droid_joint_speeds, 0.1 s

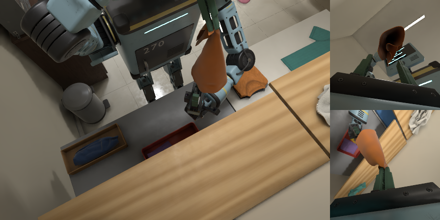R joints 150 13 -73 89 104 -104 -63, 351 1 698, 57 10 -81, 44 80 40, 2. L joints 59 11 -83 89 46 92 57, 356 -11 430, -2 -3 100, -73 68 0, 65. Torso joints 500. Base. Camera 610 -234 1045, -35 13 -93, 47 88 -6

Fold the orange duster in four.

[0.00, 0.00, 0.00, 0.00, 0.00, 0.00, 0.00, 0.97, 0.11, 0.04, 0.00, 0.16, 0.12, -0.11, -0.09, 0.41, 0.001, 0.000, 0.000, 0.00]
